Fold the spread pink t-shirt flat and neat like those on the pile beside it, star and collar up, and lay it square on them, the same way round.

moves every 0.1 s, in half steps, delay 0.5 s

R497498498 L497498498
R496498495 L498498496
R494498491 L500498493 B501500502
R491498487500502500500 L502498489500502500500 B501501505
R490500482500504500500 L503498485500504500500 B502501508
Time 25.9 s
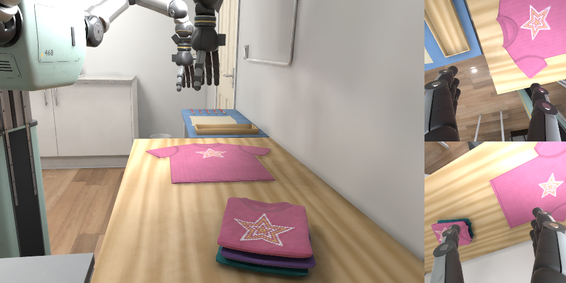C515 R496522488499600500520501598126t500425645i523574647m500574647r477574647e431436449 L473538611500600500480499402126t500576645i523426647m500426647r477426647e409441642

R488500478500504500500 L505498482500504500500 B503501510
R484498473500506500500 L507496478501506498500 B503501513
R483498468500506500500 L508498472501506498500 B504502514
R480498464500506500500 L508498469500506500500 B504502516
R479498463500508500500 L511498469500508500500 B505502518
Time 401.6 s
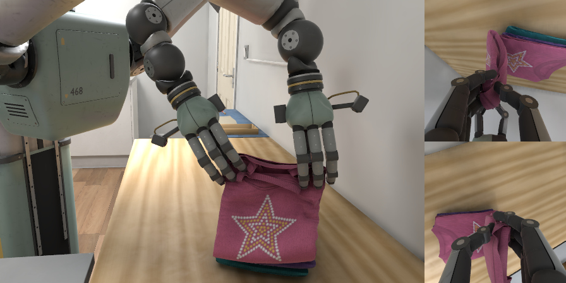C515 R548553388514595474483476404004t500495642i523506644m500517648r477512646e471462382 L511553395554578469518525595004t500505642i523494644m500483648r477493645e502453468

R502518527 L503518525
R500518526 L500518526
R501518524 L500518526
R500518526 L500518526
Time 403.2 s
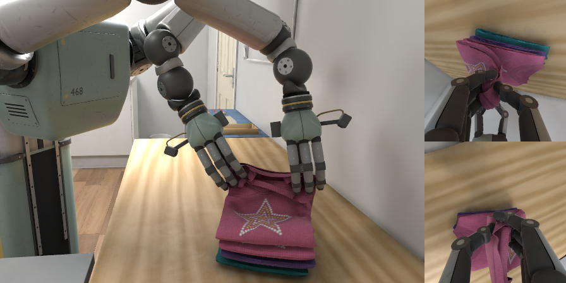C515 R551563405515595473482476405004t500495642i523506644m500517648r477512646e476470393 L514563411554579469518525595004t500505642i523494644m500483648r477493645e508456476

hold
hold
hold
hold
hold
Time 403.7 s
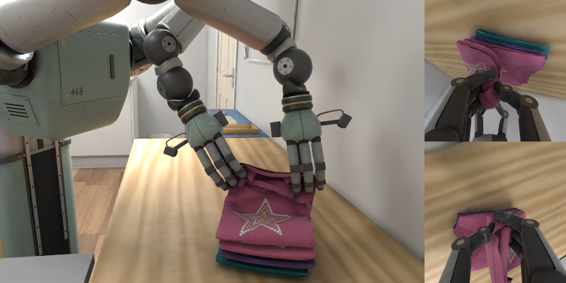C515 R551563405515595473482476405004t500495642i523506644m500517648r477512646e476470393 L514563411554579469518525595004t500505642i523494644m500483648r477493645e508456476

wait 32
R499510509 L498510511501498498500
R500520519 L499520521e503508495
R501524524 L501522524
R501522524 L501522524
R501522524 L501522524
R500522522 L502520523
R500518519e509528515 L501518520
R499512513500502500500e510530511 L497514515502500501500
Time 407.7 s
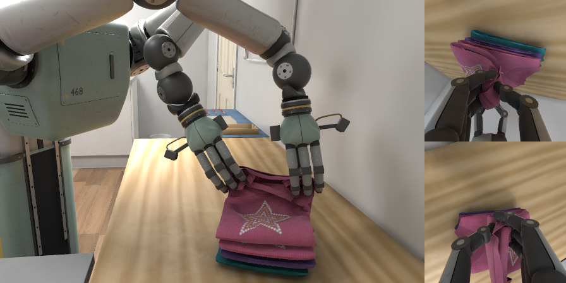C515 R551567409515595473482476405004t500495642i523506644m500517648r477512646e477472396 L514568416554578470518524595004t500505642i523494644m500483648r477493645e509458475

R498510511 L497510512
R498510511 L500508512
R500510512 L500510512
R500510512 L500510512
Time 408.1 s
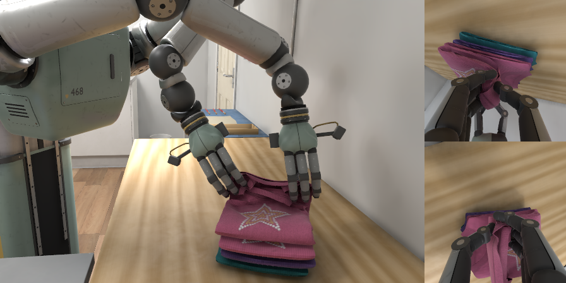C515 R552572414515595473482476405004t500495642i523506644m500517648r477512646e479477399 L515572420554578470518524595004t500505642i523494644m500483648r477493645e511461476

R500512512 L499510513502500501500
R498510511 L498510511
R498506506 L498506506
hold
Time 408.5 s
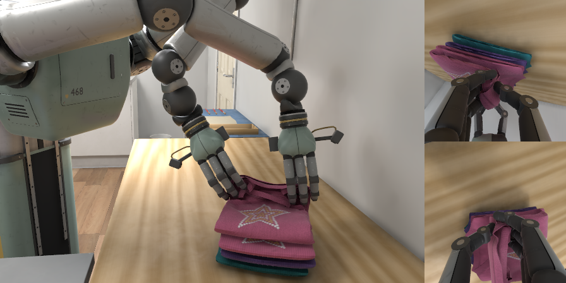C515 R552574416514595473482476405004t500495642i523506644m500517648r477512646e480480402 L515575423554579470518524595004t500505642i523494644m500483648r477493645e513462477

hold
hold
hold
hold
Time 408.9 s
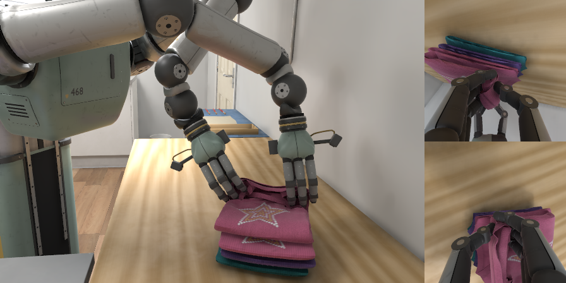C515 R553576418514595473482476405004t500495642i523506644m500517648r477512646e480482404 L516577425553579471517523596004t500505642i523494644m500482648r477493645e514464478

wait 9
R497498501 L497498501
R498498503503500499500t500505498i500501501m500489497r500495498 Lt500493497i500501500m500513495r500502499
Rt500504499i500502501m500490497r500495499 L498498503503500499500t500501500i500498502m500509497r500499501
R498498503504500498500t500501500i500503501m500492497r500497499 L498498506504500500500t500509502i500493502m500505498r500494502
R498498506506500499500t500496502i500505502m500494498r500499500 L498498506504500500500t500509503i500495502r500496502
R500498504506500499500t500489502i500509502m500500499r500503500 L498496503503500499500t500511502i500492501m500502498r500492501
R500498504506500499500t500492502i500504502m500497499r500499500 L498496503504500498500i500497501m500502499r500497501
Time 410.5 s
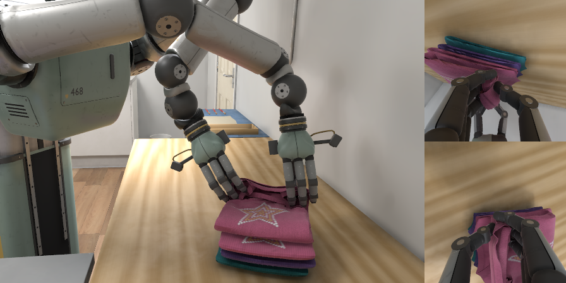C515 R553576418514595474482476405004t500495642i523506644m500517648r477512646e480482404 L516576425553579471518523596004t500505642i523493644m500482648r477493645e514464478

R498496506507500497500t500491501i500506501m500501499r500502500 L498498506507500500500t500509500i500495500m500498499r500495500
R499496509508498498500i500502500m500499499r500501499 L499498509508500498500t500502500i500498500m500499500r500499500
R499498509508500498500t500492500i500505500m500504500r500504500 L501498510508500498500t500503500i500496500m500495500r500496500
R499498509509500497500t500498500i500502500m500502500r500502500 L500498512510500499500t500501500m500497501e493494493
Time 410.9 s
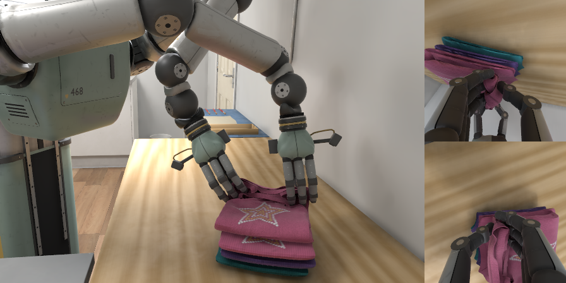C515 R553576419515596477482480404009t500489644i523511646m500515647r477514647e480482402 L516576426553580473518521596011t500514645i523487646m500485647r477487647e514463479

R499498509511500498500t500497500i500504500m500505500r500505500 L501498510510500499500t500504500i500495500m500494500r500494500
R499498509510500499500t500499500m500502500 L499498509508500498500t500501500i500498500m500499500r500498500
R499500509508500498500t500496500i500505500m500505500r500508500 L499498509509500497500t500503500i500496500m500496500r500496500
R498498511508500498500t500499500i500502500m500502500r500504500 L500498512509500497500t500501500i500499500m500499500r500499500
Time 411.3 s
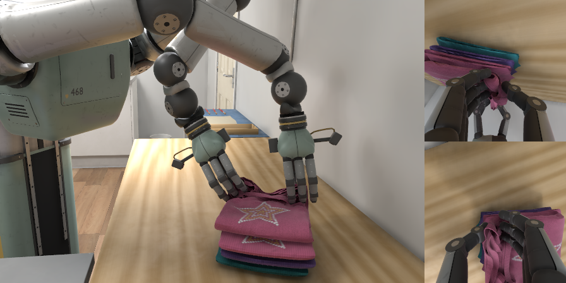C515 R553576421516597482482485403018t500480645i523516646m500516646r477517646e480481399 L516576428554581477518515597019t500520645i523483647m500483646r477483647e513462477

R499498509508500498500t500496500i500505500m500504500r500507500 L499498509508500498500t500504500i500496500m500496500r500496500
R501498510508500498500t500499500i500502500m500502500r500503500 L500498512507500500500t500501500i500499500m500499500r500499500
R500498512508500498500t500495500i500505500m500505500r500506500 L500498512507500500500t500504500i500496500m500496500r500496500
R500498512507500497500t500498500i500502500m500502500r500502500 L500498512507500497500t500501500i500499500m500499500r500499500
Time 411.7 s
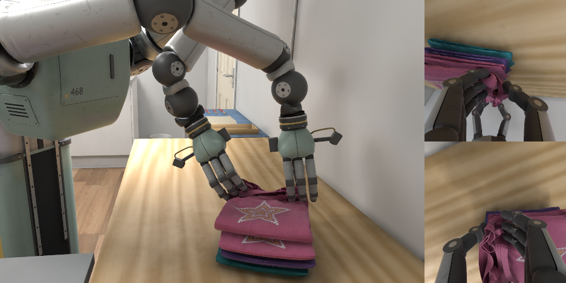C515 R554576424517598489482492402025t500477645i523520647m500520647r477522646e480481395 L517576430555582483518508598025t500523645i523479647m500479647r477479647e511461475

R500498512507500497500t500495500i500504500m500504500r500505500 L500498512507500497500t500504500i500496500m500496500r500496500
R498498511507500500500t500498500i500502500m500501500r500501500 L500498512507500500500t500501500i500499500m500499500r500499500
R501498510507500500500t500495500i500504500m500504500r500504500 L500498512507500500500t500504500i500497500m500496500r500496500
R500498512506500499500t500493500i500507500m500507500r500507500 L501498510507500497500t500507500i500494500m500493500r500494500
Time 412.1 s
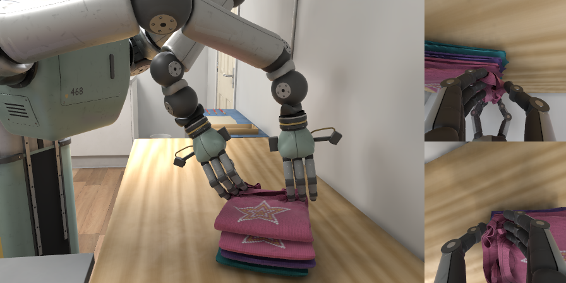C515 R554576427519598496482499402034t500474645i523525647m500525647r477529646e480481392 L517576433556582488519502598032t500526645i523475647m500475647r477476647e510461475

R497498508504500498500t500490500i500510500m500510500r500511500 L500498507t500510500i500491500m500489500r500491500
Rt500490500i500510500m500510500r500512500 Lt500512499i500487499m500486499r500489499
R498498499r500509500 Li500488499
Lt500506500i500490499m500496500
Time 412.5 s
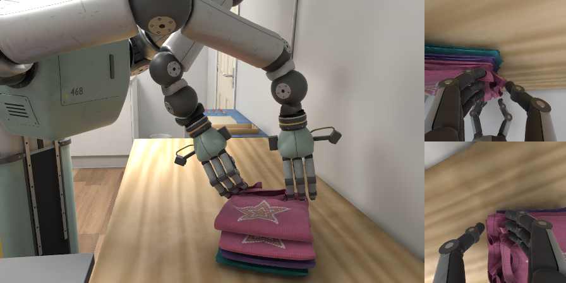C515 R555575429519598500482503402039t500471645i523528647m500528647r477532646e480482391 L518576435556582492519497598037t500528645i523473647m500473647r477473647e510460474

Li500497500m500501500r500498500
Rr500501500 Lt500501500
Rr500499500 Li500502500
R498498496 Li500502500
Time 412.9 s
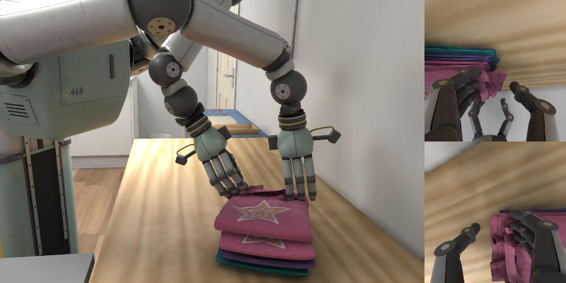C515 R555575430520598501482505402059t500461645i523538647m500538647r477543646e480482390 L518576436557582493519495598061t500539645i523461646m500459646r477463647e509460473

Rr500498500 Li500502500
Rr500498500
Rr500497500 Li500502500
Rr500497500 Li500502501
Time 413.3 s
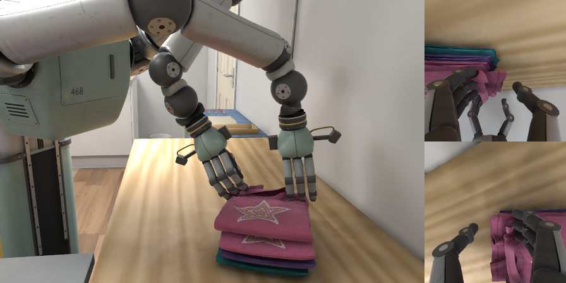C515 R555575430520598501482505402062t500459645i523539647m500539647r477545646e480482390 L518576436557582493519495598063t500541645i523458646m500460646r477461646e509460473

Li500502501
Rr500498501
Rr500498501 Li500502500
Rr500498500
hold
hold
Rr500499500
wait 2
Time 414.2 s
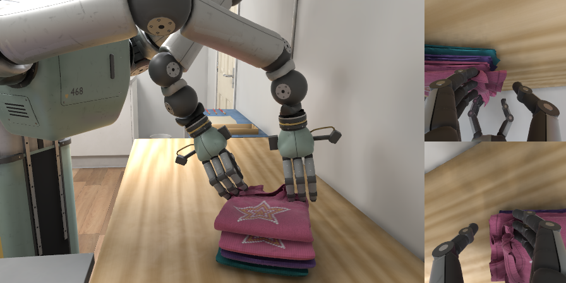C515 R555575429520598501482505402062t500459645i523539647m500539647r477539647e480482389 L518576436557582493519495598063t500541645i523461647m500460646r477460646e510460473

R498500506502500501500 L498498506502500501500
R497500515502500504500 L503500514502500504500
R499500521502500504500 L505500518504498505500
R500498522502500504500 L507500519504498505500i500501500
R500498519504500505500 L507500519504500505500i500501500
R497500519504500505500 L507500519i500501500
R498500518502500504500r500501500 L505500518503500502500i500501500e503496518
R499500516 L505500515503498502500i500501500m500501501
